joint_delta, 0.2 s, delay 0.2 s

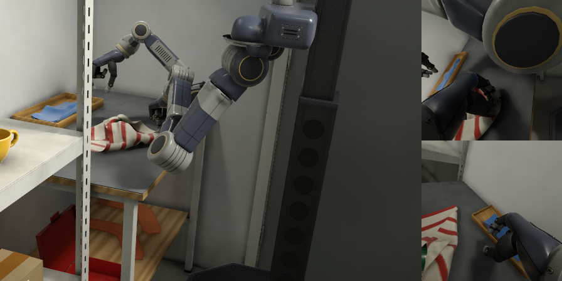R joints -20 49 18 81 8 -91 -14, 608 -48 135, 1 20 -98, 91 40 9, 30, tips 15 24 125, 23 70 126, 7 70 126, -10 41 66, -21 39 59. L joints 29 37 -83 117 25 -81 25, 364 -36 30, 0 -1 -100, -70 72 -1, 0, tips 16 -44 121, 23 -57 125, 6 -56 123, -10 -43 56, -22 -41 51. Torso joints 517. Base. Camera -117 1441 569, 20 -92 -34, -96 -25 10

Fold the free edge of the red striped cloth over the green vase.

R500499500500500501500501t500500500i500500500m500500500r500500500l500500500 L487566578508589459487500t502487495i498511497m500507497r500500500l500500500 T501 B500500500
